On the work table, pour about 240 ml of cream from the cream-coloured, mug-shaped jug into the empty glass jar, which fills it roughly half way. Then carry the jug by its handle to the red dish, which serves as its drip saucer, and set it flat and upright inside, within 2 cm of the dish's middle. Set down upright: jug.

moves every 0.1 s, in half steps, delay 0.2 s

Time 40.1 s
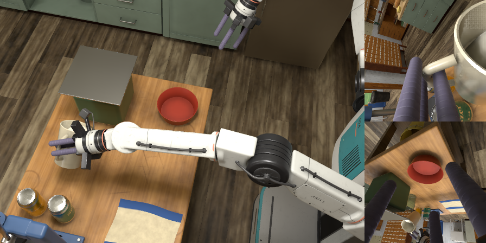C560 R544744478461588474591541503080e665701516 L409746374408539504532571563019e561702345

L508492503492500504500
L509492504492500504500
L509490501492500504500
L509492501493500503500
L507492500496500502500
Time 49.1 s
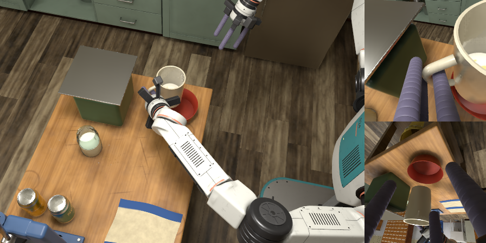C560 R544744478461588474591541503080e665701516 L478759436469549581594502535018e553708305

L528522519502508497500
L519512511502506497500
hold
hold
hold
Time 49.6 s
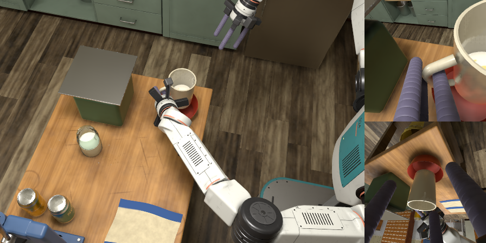C560 R544744478461588474591541503080e665701516 L486769444477549584597501526018e551716307

L504496498
hold
hold
L502494497
L499494497
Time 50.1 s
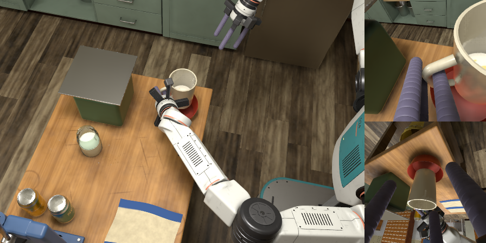C560 R545744478461588474591541503080e665701516 L486770444477549584597501526018e551717307

hold
hold
hold
L503504495
L503514495499502497500
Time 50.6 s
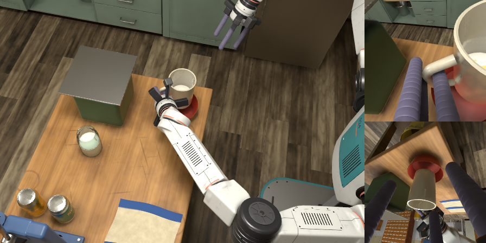C560 R544744478461588474591541503080e665701516 L486770444477549584597501526018e551717308

L502530494
L502540494501502496500
L502544494
L503538495
L503530495
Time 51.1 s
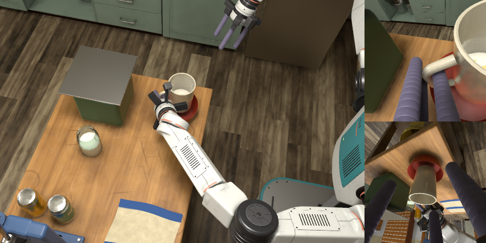C560 R545744478461588474591541503080e665701516 L486777443479551584597500524018e550722308

L504522498
L504512498
L504506498
hold
hold
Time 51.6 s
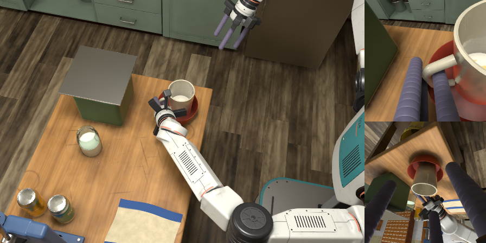C560 R544744478461588474591541503080e665701516 L486785443479550584597500524018e549728308

hold
L504498498501502503514
hold
L502498497500500500500
hold
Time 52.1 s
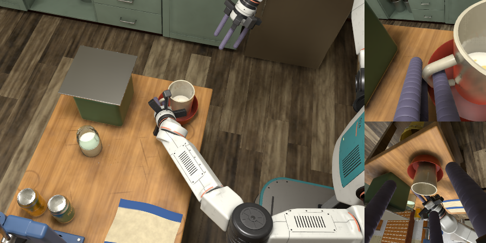C560 R545744478461588474591541503080e665701516 L486786443479550584597501524019e549729308

L502496497
L503496492
L503488481500500500506
L507480468e504482476
L511470455
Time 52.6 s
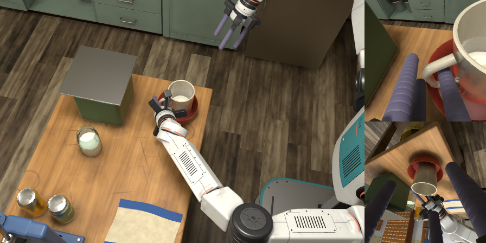C560 R545744478461588474591541503080e665701516 L486786443479550584597501524033e549729308

L513462446
L514450444500500500516
L515438445
L514426451500500500522
L512422457
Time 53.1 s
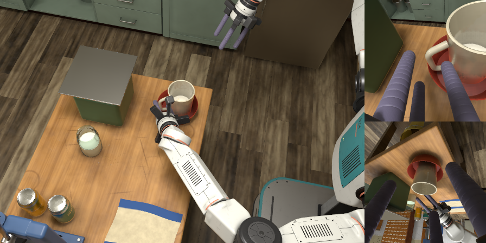C560 R545744478461588474591541503080e665701516 L488777431479550584597501524053e552721296

L512432465500502500509
L510452475
L505472486e504486493
L502488494
hold
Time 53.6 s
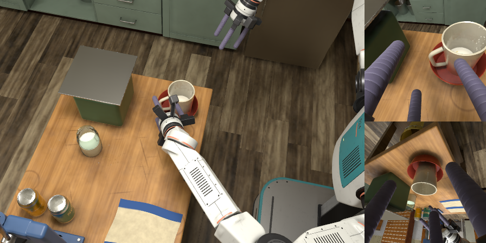C560 R545744478461588474591541503080e665701516 L491760421479550584597501524080e556711285

hold
L502496497
hold
hold
L502496497
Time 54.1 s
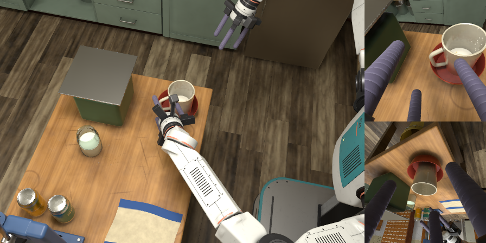C560 R544744478461588474591541503080e665701516 L491758420479550584597501524080e557709284

hold
hold
hold
hold
hold
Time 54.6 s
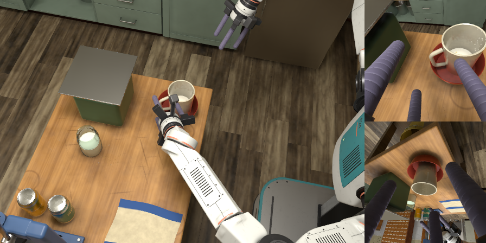C560 R545744478461588474591541503080e665701516 L491758420479550584597501524080e557709284

hold
hold
hold
hold
hold
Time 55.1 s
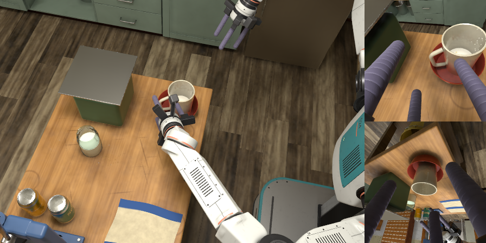C560 R545744478461588474591541503080e665701516 L491758420479550584597501524080e557709284

hold
hold
hold
hold
hold
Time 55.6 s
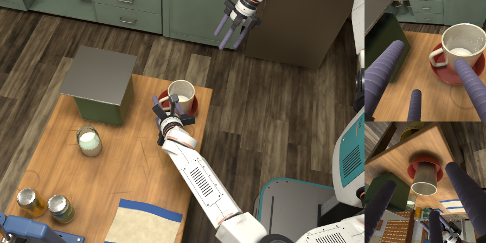C560 R545744478461588474591541503080e665701516 L491758420479550584597501524080e557709284

hold
hold
hold
hold
hold
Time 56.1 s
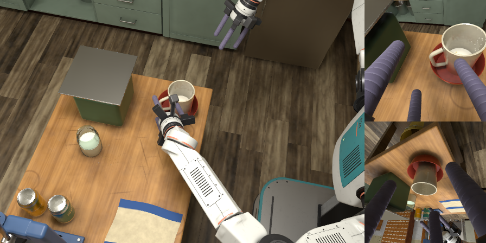C560 R545744478461588474591541503080e665701516 L491758420479550584597501524080e557709284

done
